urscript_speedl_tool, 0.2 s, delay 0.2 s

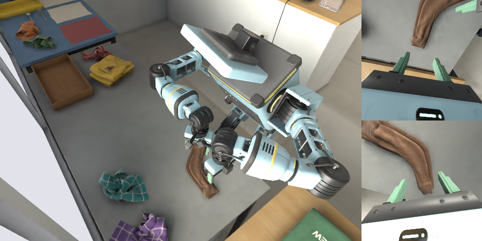R 72 871 580, -2 100 0, -95 -2 32, 80. L 138 809 425, 1 100 0, 79 0 61, 60. Base. Camera 954, 0 76 65, 100 0 0

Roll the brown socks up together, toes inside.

speedl(in_tool([0.002, 0.004, 0.046, 0.00, 0.00, 0.00]), a=5) # right
rq_move(79) # right
speedl(in_tool([0.000, 0.000, 0.000, 0.00, 0.00, 0.00]), a=5) # left
rq_move(115) # left
set_base([0.000, 0.000, 0.00])
